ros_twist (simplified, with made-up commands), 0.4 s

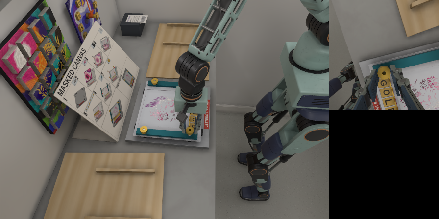R 444 262 96, 0 0 -100, 100 1 0, 29. Base. Camera 429 731 799, 13 -61 -78, -99 -13 -6

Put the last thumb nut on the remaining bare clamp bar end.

twist: {linear: {x: 0.000, y: 0.000, z: -0.005}, angular: {x: 0.00, y: 0.00, z: 0.00}}
gripper: {position: 0.019}
cmd_vel: {linear: {x: 0.000, y: 0.000}, angular: {z: 0.000}}
